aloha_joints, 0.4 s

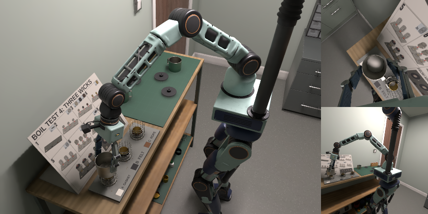R joints -42 47 20 77 -16 45 -3, 405 544 138, 9 23 -97, 92 -40 -1, 86. Torso joints 417. Base. Camera -32 1083 1004, 28 -69 -67, -93 -38 0
[-0.724, 0.826, 0.355, 1.339, -0.277, 0.785, -0.049, 0.62, 0.417, 0.000, 0.000, 0.000]

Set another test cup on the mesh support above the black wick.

[-0.700, 0.751, 0.375, 1.349, -0.255, 0.850, -0.066, 0.64, 0.417, 0.000, 0.000, 0.000]
